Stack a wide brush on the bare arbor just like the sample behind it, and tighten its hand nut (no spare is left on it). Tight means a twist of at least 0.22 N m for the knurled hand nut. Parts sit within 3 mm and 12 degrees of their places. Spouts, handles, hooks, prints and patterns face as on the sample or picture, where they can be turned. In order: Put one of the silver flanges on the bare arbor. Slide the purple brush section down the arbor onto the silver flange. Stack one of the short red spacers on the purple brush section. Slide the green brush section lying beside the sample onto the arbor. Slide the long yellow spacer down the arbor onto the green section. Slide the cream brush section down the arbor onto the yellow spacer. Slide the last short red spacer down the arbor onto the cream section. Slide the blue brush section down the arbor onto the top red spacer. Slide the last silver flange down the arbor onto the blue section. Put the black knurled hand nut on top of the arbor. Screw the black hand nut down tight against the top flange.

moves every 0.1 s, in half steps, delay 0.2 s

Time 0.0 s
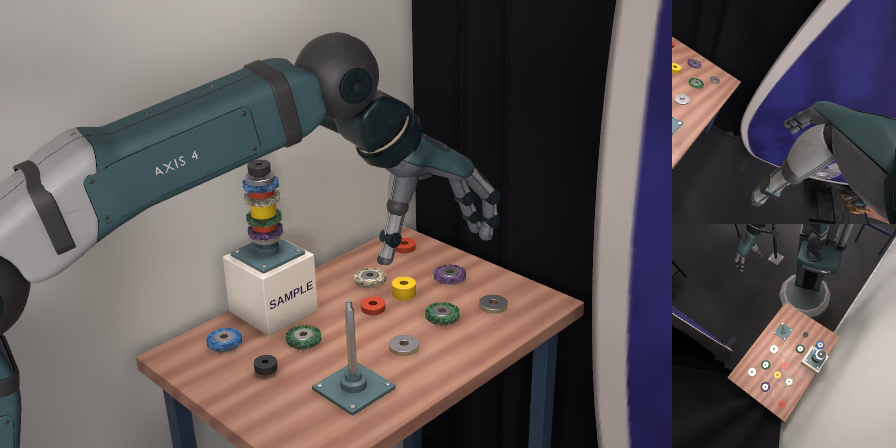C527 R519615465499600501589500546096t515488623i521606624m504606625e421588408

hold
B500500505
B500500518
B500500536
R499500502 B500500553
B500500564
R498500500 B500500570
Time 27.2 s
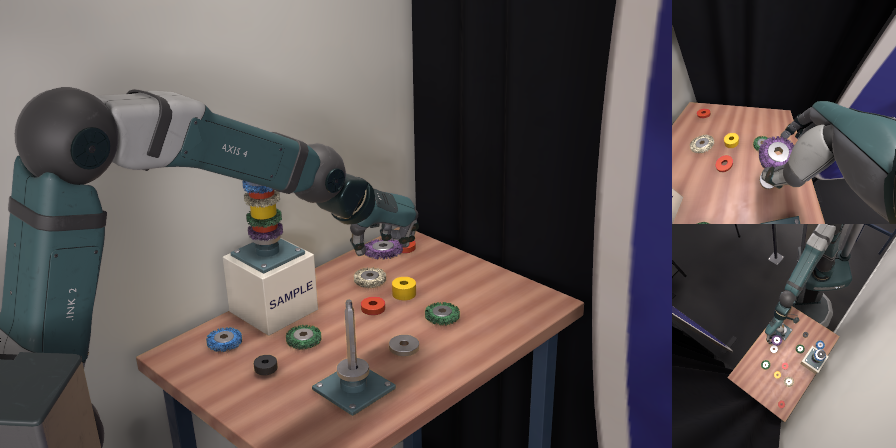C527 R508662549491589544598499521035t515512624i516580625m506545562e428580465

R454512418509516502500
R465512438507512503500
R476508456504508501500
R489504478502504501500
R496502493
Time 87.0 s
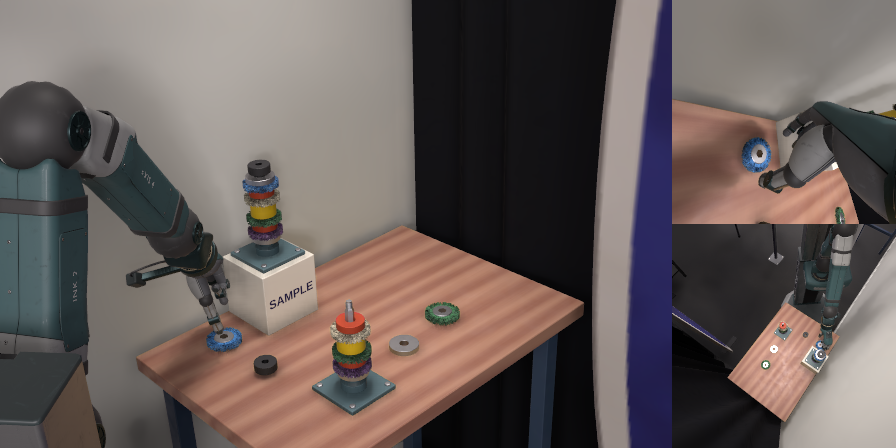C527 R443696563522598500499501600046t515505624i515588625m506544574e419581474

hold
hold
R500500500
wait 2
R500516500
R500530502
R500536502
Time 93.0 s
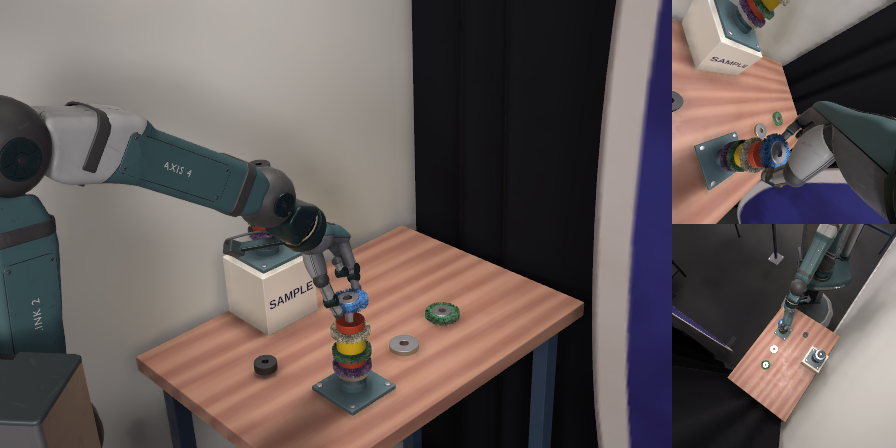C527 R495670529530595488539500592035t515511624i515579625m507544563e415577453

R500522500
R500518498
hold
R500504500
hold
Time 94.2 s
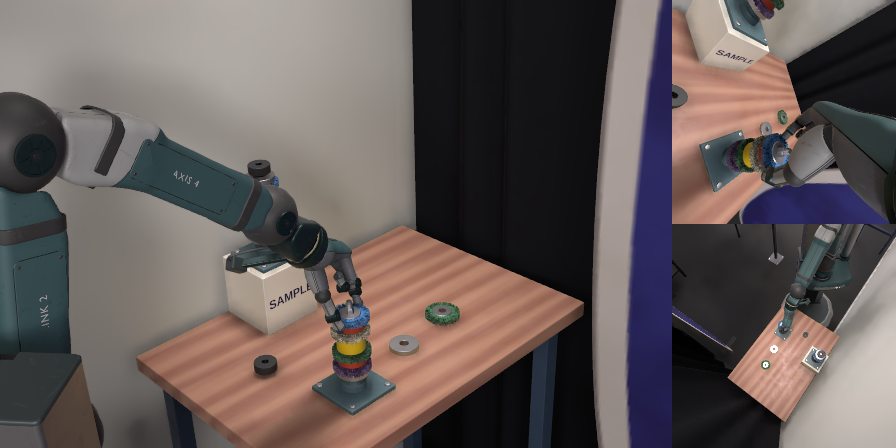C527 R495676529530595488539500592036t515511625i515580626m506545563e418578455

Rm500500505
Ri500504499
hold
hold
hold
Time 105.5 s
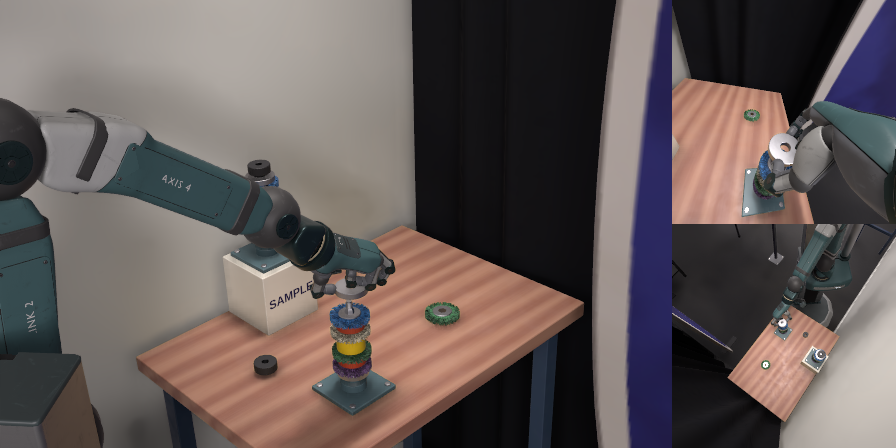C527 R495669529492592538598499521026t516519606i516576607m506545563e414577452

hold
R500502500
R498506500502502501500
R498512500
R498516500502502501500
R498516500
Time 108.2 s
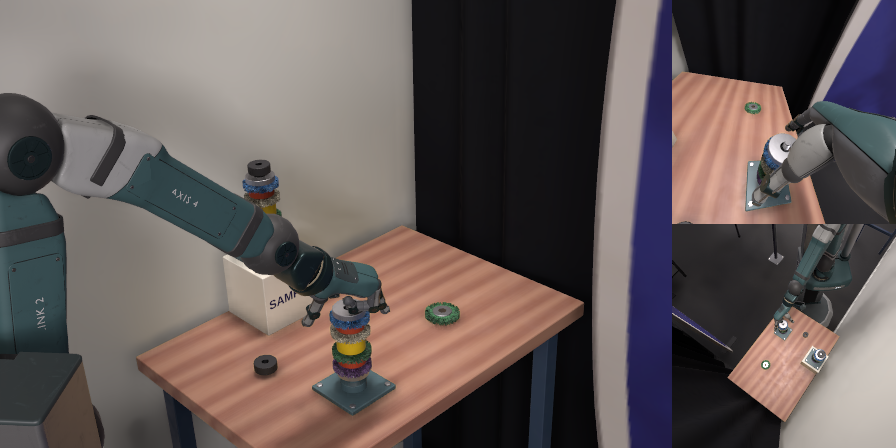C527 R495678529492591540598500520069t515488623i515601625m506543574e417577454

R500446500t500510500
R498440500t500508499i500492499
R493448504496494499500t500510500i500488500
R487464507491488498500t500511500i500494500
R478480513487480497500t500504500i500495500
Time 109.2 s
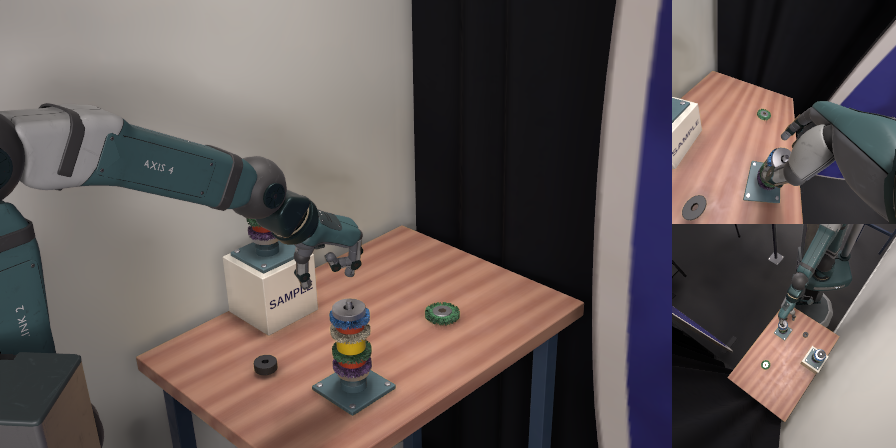C527 R489663531490596527593499538033t515513625i515579625m506544574e410577448

R457518520485464489500t500501500i500501500m500499500
R457522520485466489500i500503500m500500501
R457528520487464489500m500500501
R457532520487464489500
R457536518487464489500
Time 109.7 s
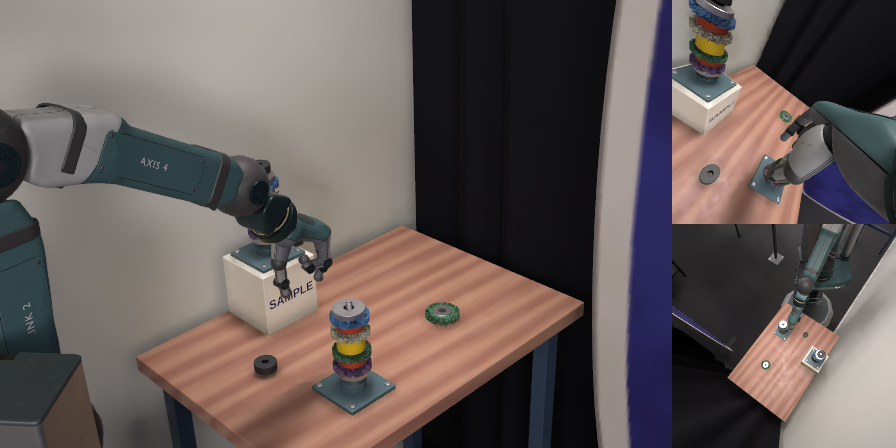C527 R478668536493599508575500567029t515516625i515577625m506543574e411577449

R457540518489466488500
R459542518491466488500
R461546517492464485500
R462550515492464483500
R464556514492466485500
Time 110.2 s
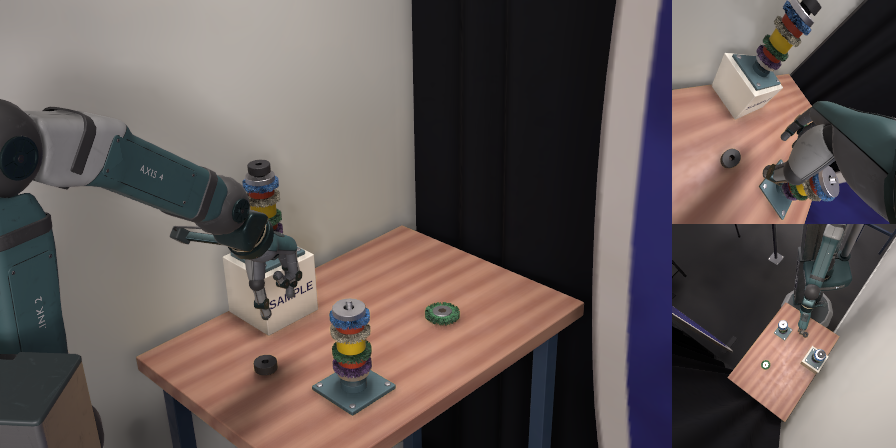C527 R469676539503600498553500585030t515516625i515578625m506544574e413577452

R470562511494470485500
R478566509497476486500
R485558506498484492500
R491546504499492496500
R494526501
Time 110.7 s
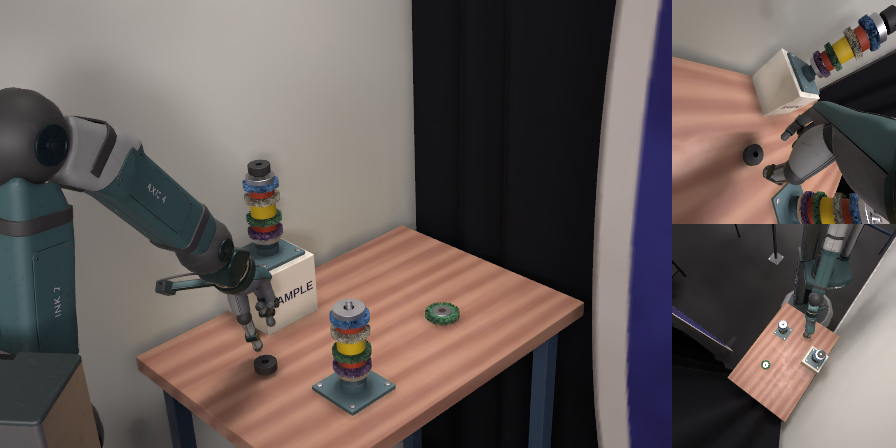C527 R462693542519598495525500597030t515516625i515578625m506544574e418578460

hold
R500500500500500500500
hold
hold
R500514500
R500528500
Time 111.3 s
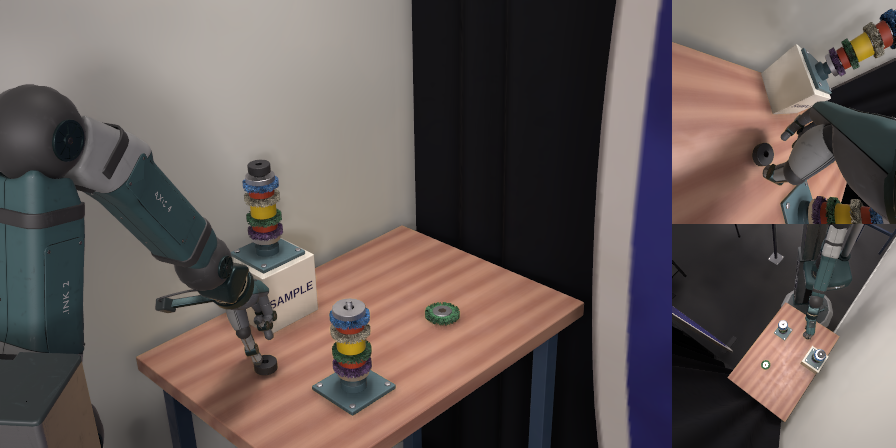C527 R461698542520598495523500597030t515516625i515578625m506544574e420579465

R500536500
R500532500
R500524500
R500518500
hold
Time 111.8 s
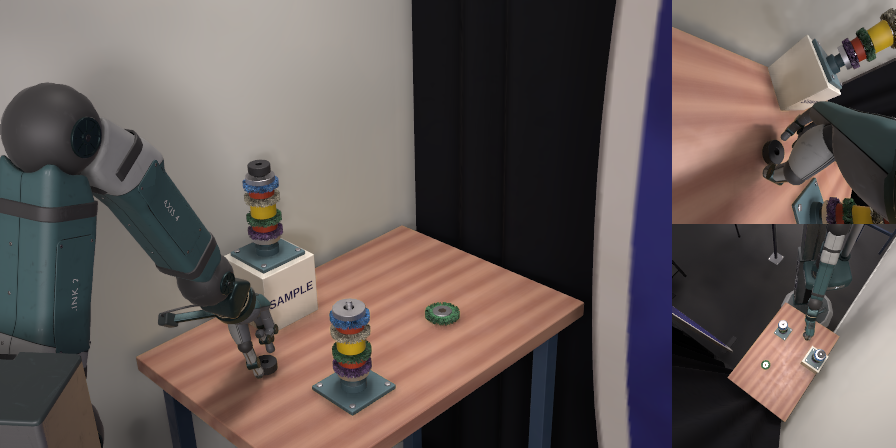C527 R461705542520598495523500597030t515516625i515578625m506544574e423580470

hold
R500500500
hold
Rt500506500i500495500
hold
Rt500506500
Rt500505500i500496500
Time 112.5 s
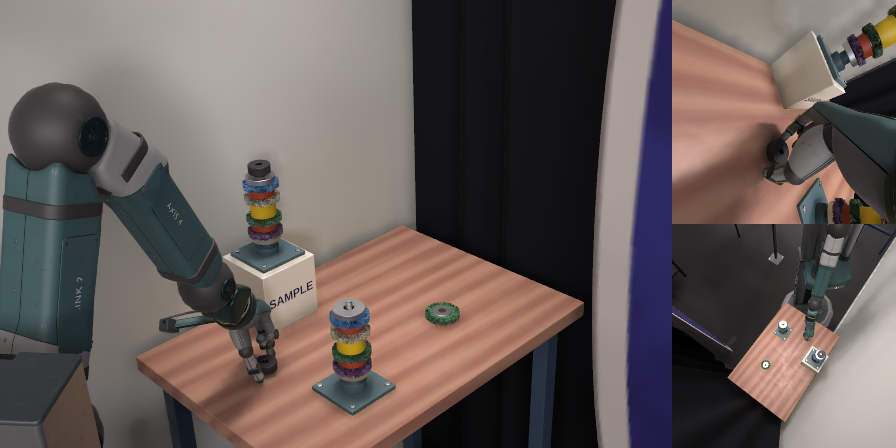C527 R461706542520598495523500597029t515516625i515577625m506544574e424581472

Rt500505500i500496500
Rt500505500i500496500
Rt500501499i500499500
Rt500505498i500496499m500500499
Rt501510498i501491498m500500497
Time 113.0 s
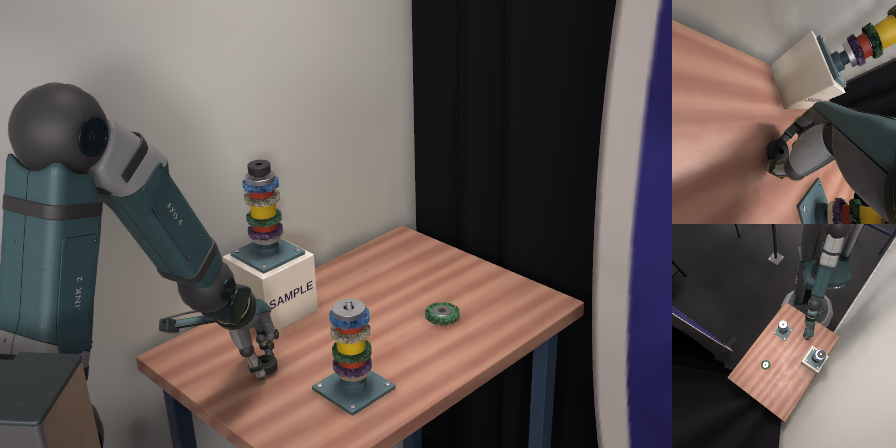C527 R461706542520598495523500597018t515524625i515571625m506543574e424581472

Rt501513497i501487497
R500496500m500500497
R500482500m500500497
R502464500i502487497m500500497
R507440496500502500500m500500497
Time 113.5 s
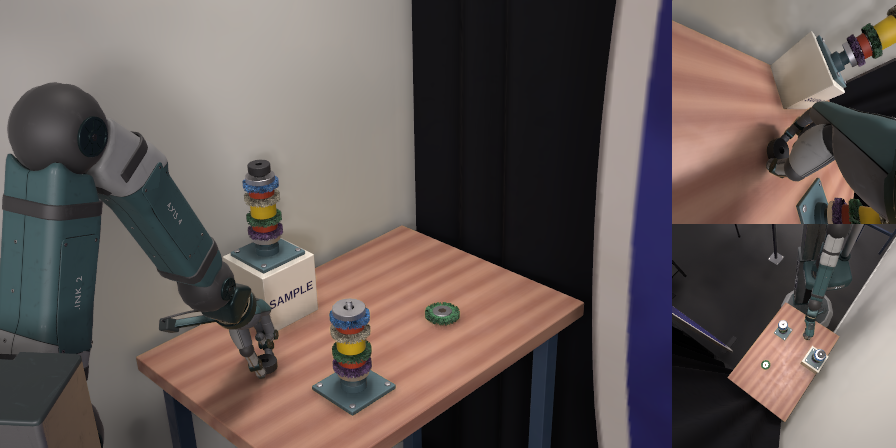C527 R461706542520598495523500597016t515526624i515570625m506544571e424581472

R513418495500504500500
R526404490500508500500m500500497
R537398483500510500500
R552400478500514500500m500500497
R564408473500518500500
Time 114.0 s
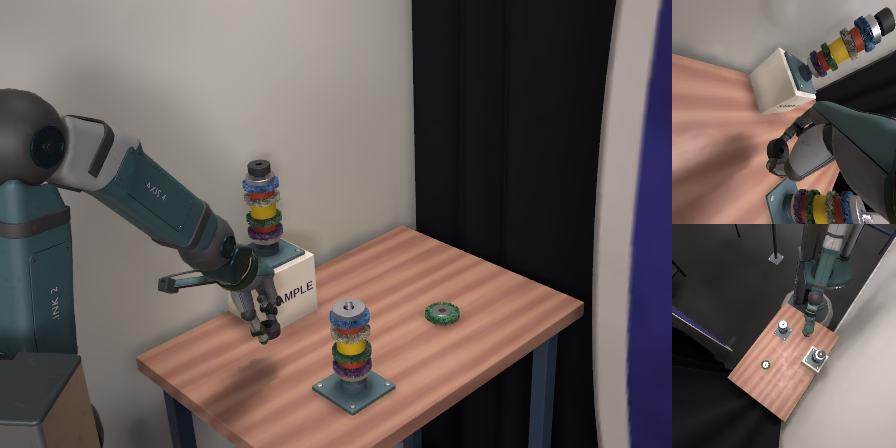C527 R465687541520598495527500596016t515526624i516570625m506544566e417578459

R575418470498520500500
R585430466498522500500m500501498
R588450463500522500500
R584472464500522500500
R569492470500516498500
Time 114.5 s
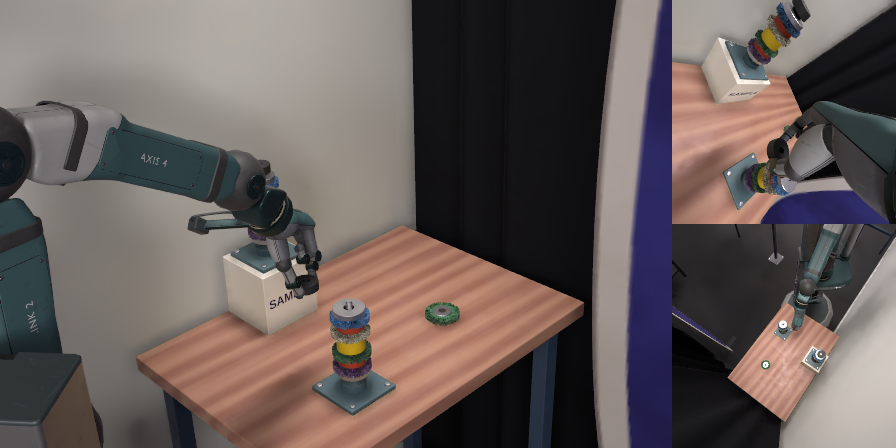C527 R480667535518598491541500591016t515526624i516570625m506544564e411577449

R552504478500512498500
R529506485
hold
hold
hold
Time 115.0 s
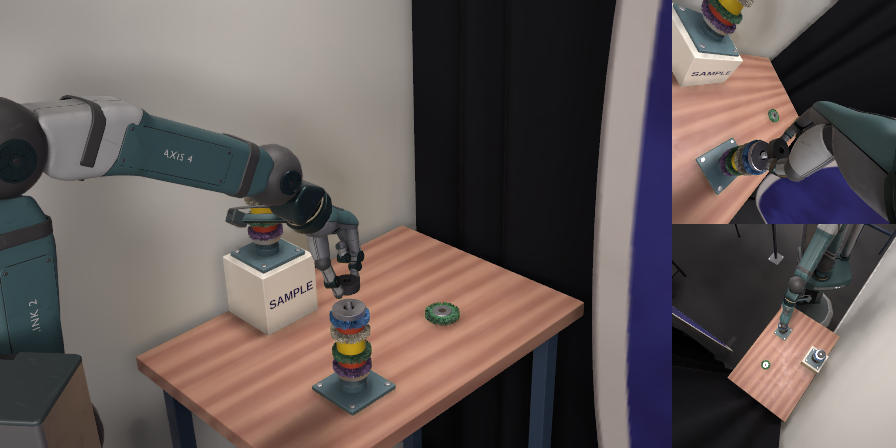C527 R495664528517598489552500585017t515526624i516570625m506545563e414577452

hold
hold
R500506498
R500512498
R500516498
R500516500
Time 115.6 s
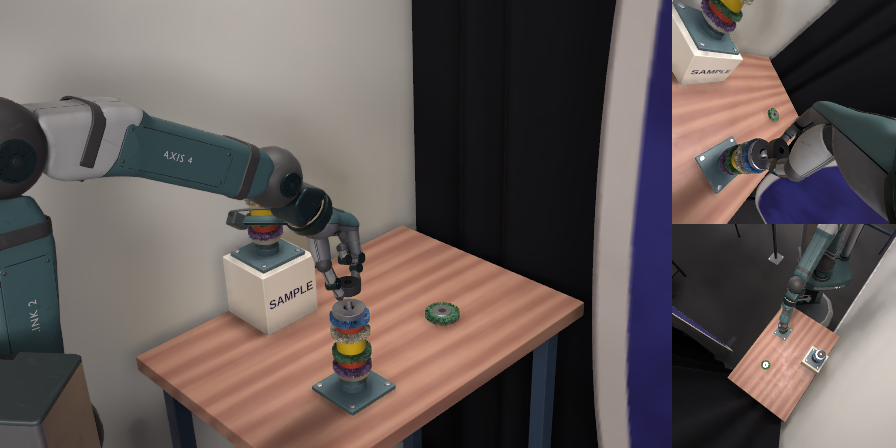C527 R495665528518598489552500585017t515526624i516570625m506545563e414577452

R498514500
R498514500500502502500
R500508500503508503500
R501504498506514507500
R503500497509520512500
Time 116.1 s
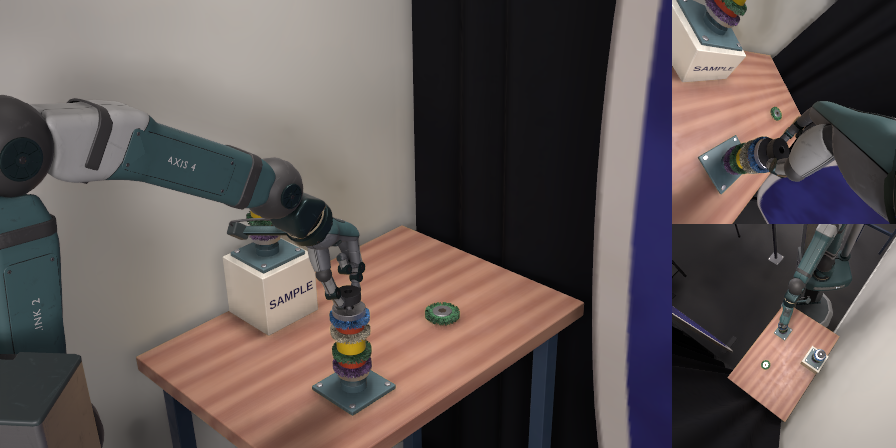C527 R495668528517598489553500585017t515526624i516570625m506545563e415577453

R503500497510526516500
R503500497512530516500
R503500495514530515500
R503500495516532515500
R503502495518532514500
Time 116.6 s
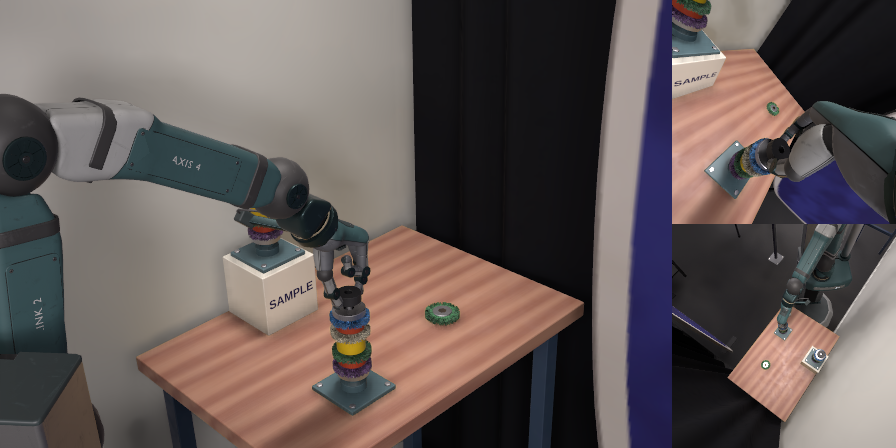C527 R495669528504600496570500572017t515526624i516570625m506545563e416577454

R503502495517530512500
R503502495515528511500
R501502496514524509500
R501502496512518506500
R501500496505510503500
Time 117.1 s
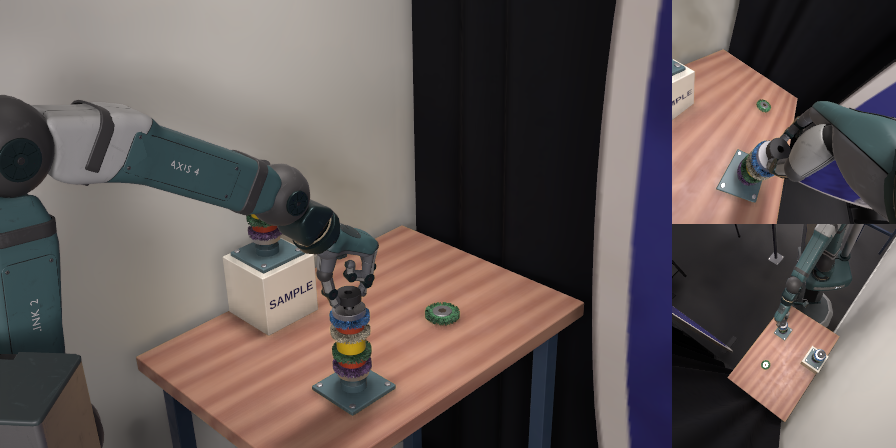C527 R495669528493599511586500551017t515526624i516570625m506545563e416577453

hold
hold
R505502503495500505500t500509498i500490498
R510502506490498510500t500503500i500497500
R512504507483496516500t500499500i500502500
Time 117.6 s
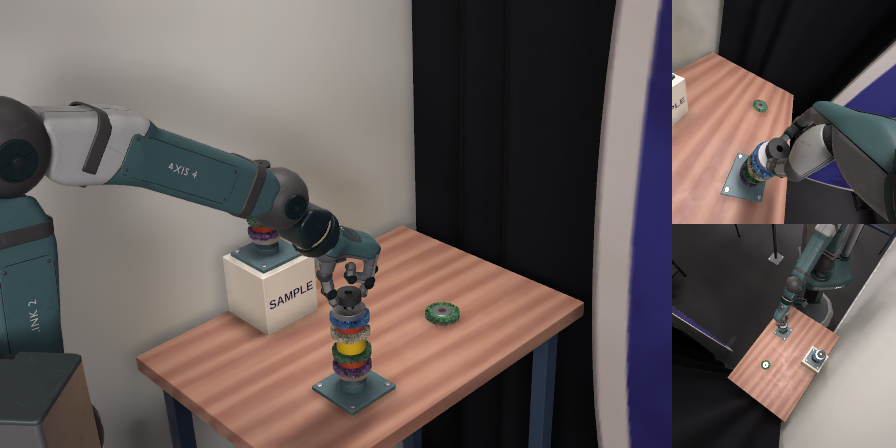C527 R495669527492598515589500545017t516526624i516570625m506545563e415577452

R510506508480494519500t500499499i500505500
R509506510478492519500t499498499i500507500
R509506512480492519500t499494499i500507500m500499505
R507504523486492511500t499494500i500506501m500498507
R511500537495492505500t499495500m500498508
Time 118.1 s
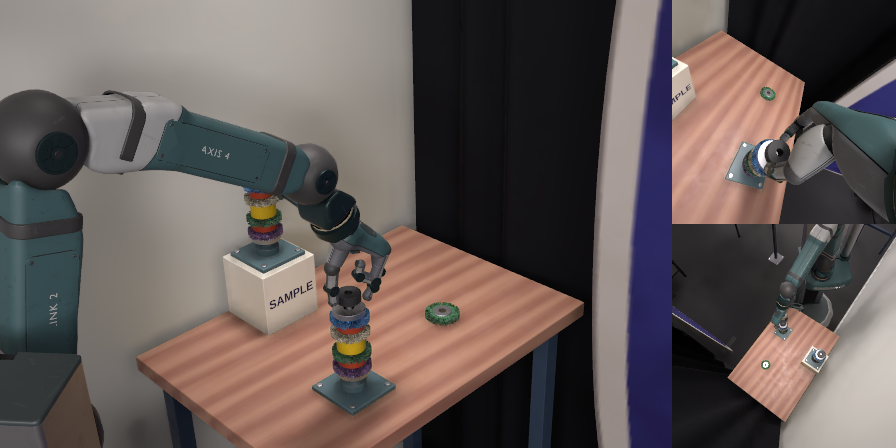C527 R497670529477597499586521547026t516518624i516574625m506545563e423578459

R515498538m500500506
R524498531m500501505
R533498525t501507500
R541498519500502500500t498510500
R555498508500506500500t494512500
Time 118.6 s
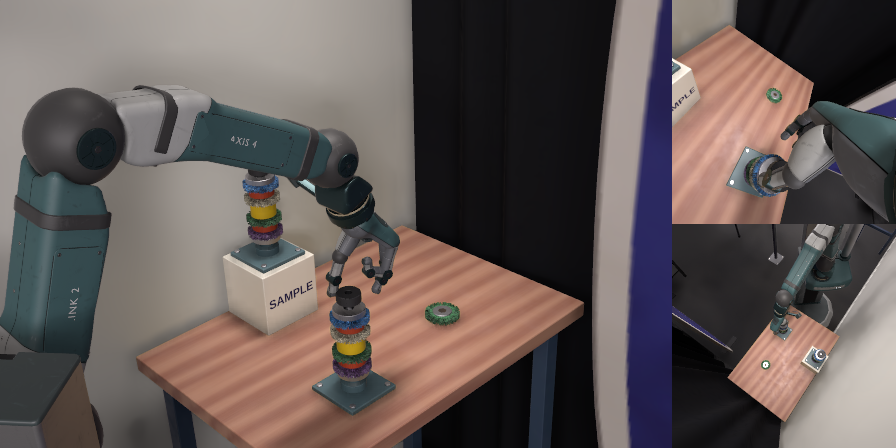C527 R500670536473596494583526549042t519504624i516579626m506543573e430581466

R564500491500508500500t492510500
R553500461500512498500t493505500
R530500434501514498500t499500500
R493498424501512498500t501497500
R460500435500506500500
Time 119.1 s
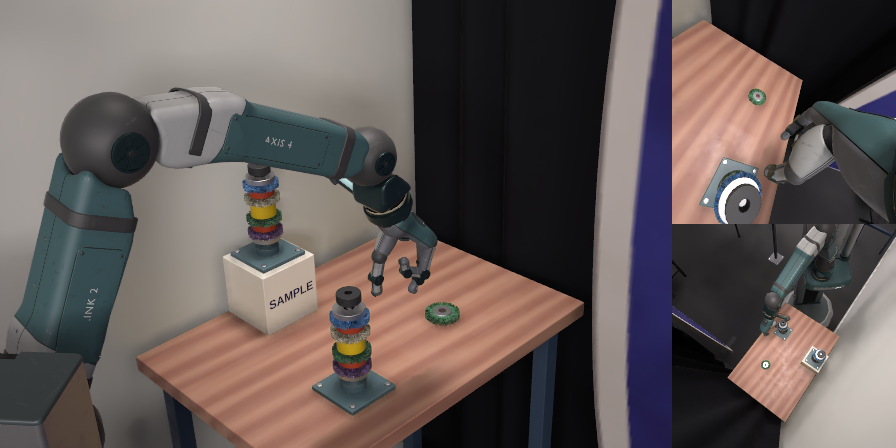C527 R512670534472596496586527544029t514517624i516579626m506544574e437583469

R440500473498496500500
R435500511498488500500
R451500536500486500500
R470500546500488500500
R484500545500490502500
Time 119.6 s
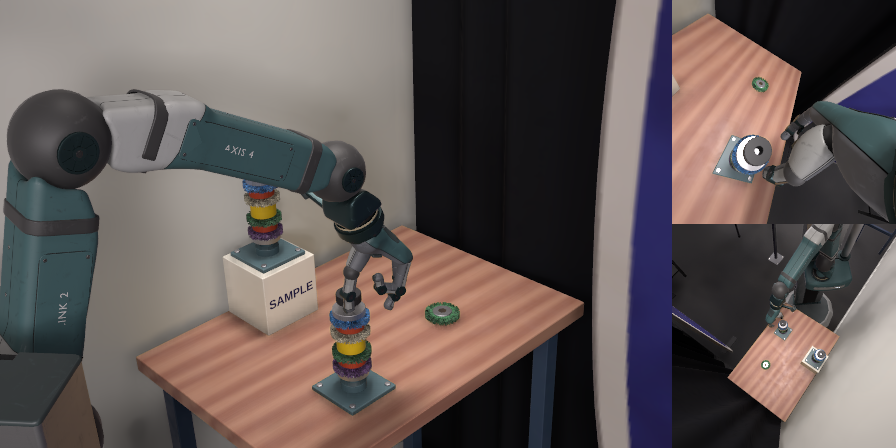C527 R501670525473596496586526544032t515514624i516579626m506544574e427579461

R493500541500492500500t503502500
R507498537500496500500t505506500
R520498532500498500500t504510500
R531498528t502512500
R539500520500502500500t498513500
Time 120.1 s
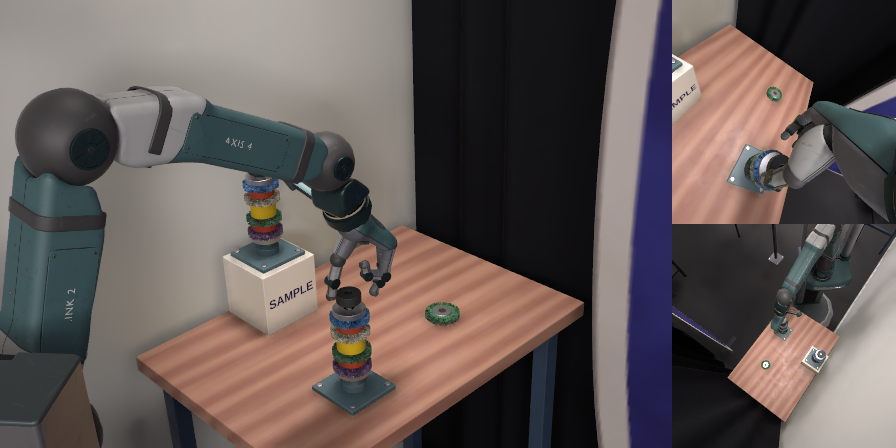C527 R499670534473596494583526550040t517506624i516579626m506544574e429580464

R555500508500506500500t494512499
R564502491500510500500t493507499
R553502461500514500500t497499500
R530500434500516500500t499495500
R493498424500512500500
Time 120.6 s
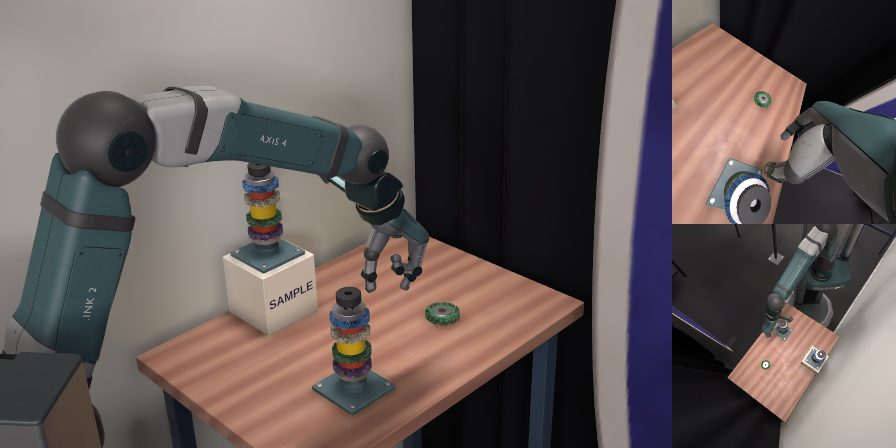C527 R511671536473596495585526545026t515521624i516579626m506544574e436583470

R460500435500506500500t500496500
R440500473500496500500
R436498509500488500500
R451500536500486500500
R470500546500488500500
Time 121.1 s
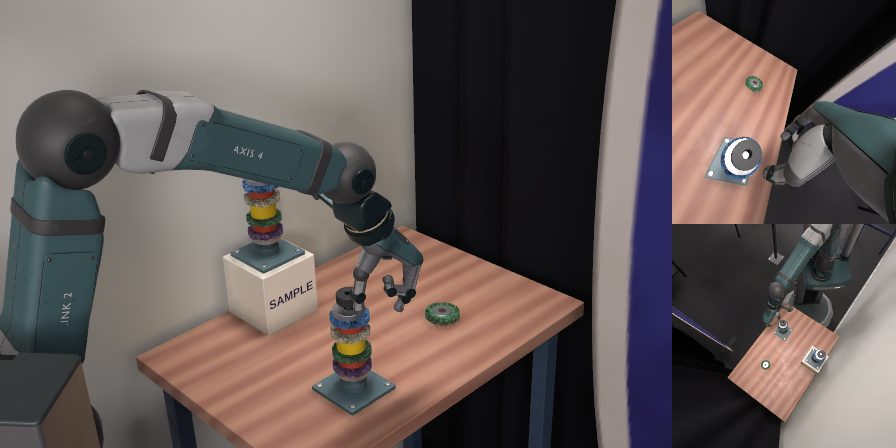C527 R505670523473596497587526541031t515515624i516579626m506544574e429580462

R484500545500490500500
R493500541500492500500
R507500537t505506500
R517498531500498500500t505509500
R517498521t502512500
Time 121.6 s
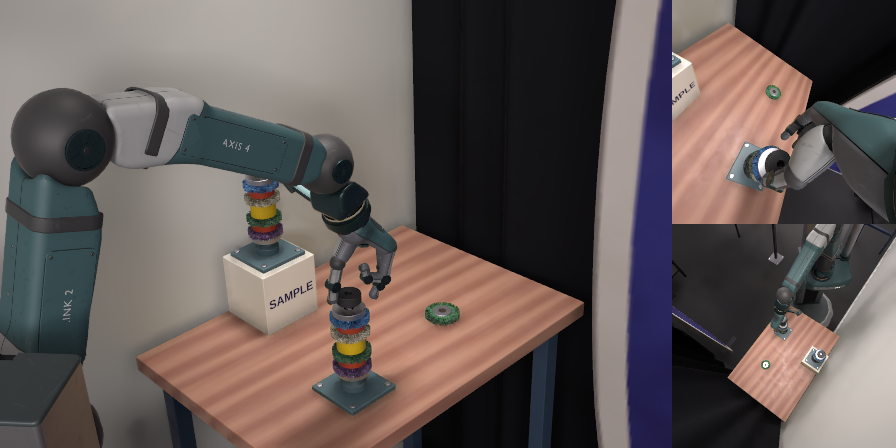C527 R498671532474596495583526549039t512507624i516579626m506544574e428580464

Rt498514500
Rt495512500
Rt493510500
Rt492507499
Rt491505499
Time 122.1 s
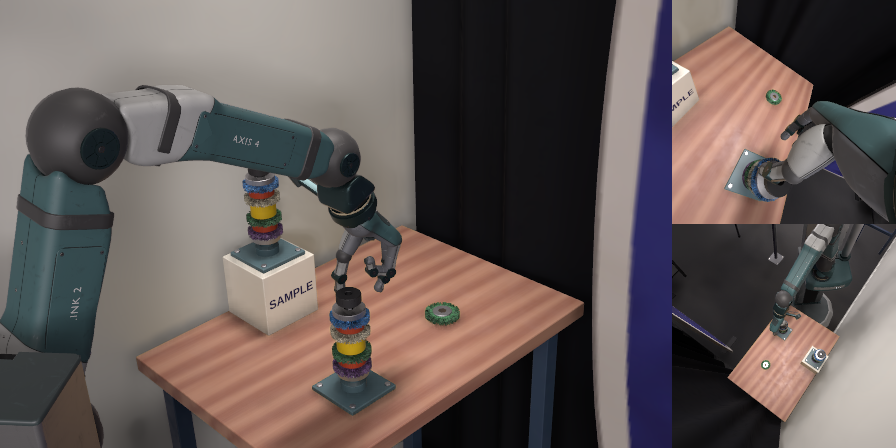C527 R500670536474596494583526550030t522516625i516579626m506544574e430581466

R507502503t490502499
R520504508500500500500t489500499
R537504510500504500500t488498499
R556504501500508500500t488498499
R561502482500510500500t492496500
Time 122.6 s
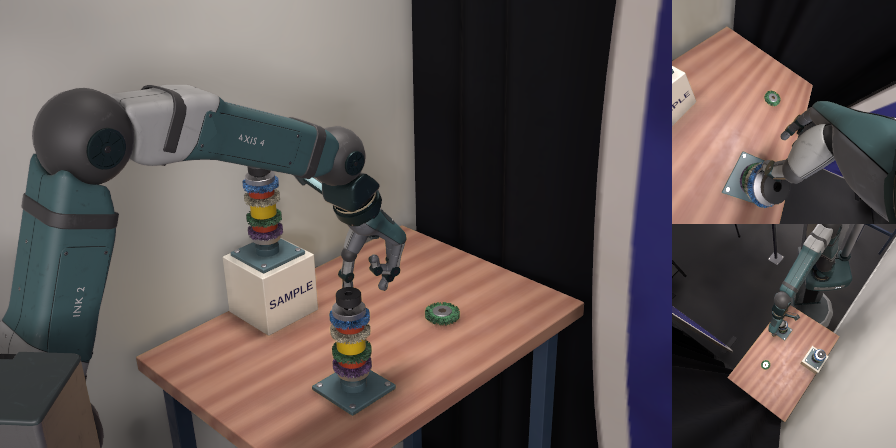C527 R503670537473596495583526549026t519520624i516579626m506544574e432581467

R548500452500514500500t503496501
R521498430500514500500t506496501
R482498424500510498500
R452500443
R437500486500494500500
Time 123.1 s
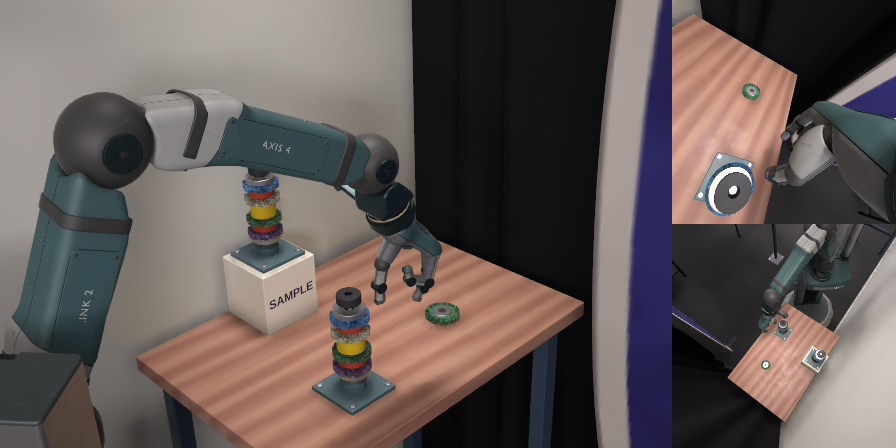C527 R513671527473596497588526540031t513515624i516579626m506544574e436583467

R439500520500488500500
R456500541500486500500
R473500545500488500500
R487500542499490502500
R497498540500494500500t504503500
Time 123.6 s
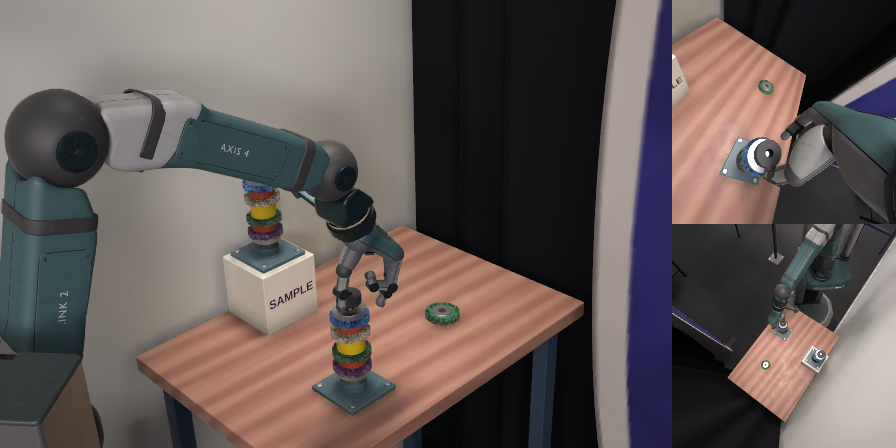C527 R500671528474596496585525546033t512513624i516579626m506544574e427579462

R511498537500496500500t505506500
R524498531t504510500
R535500527t501512500
R545500518500504500500t497514500
R558500503500508500500t494511499
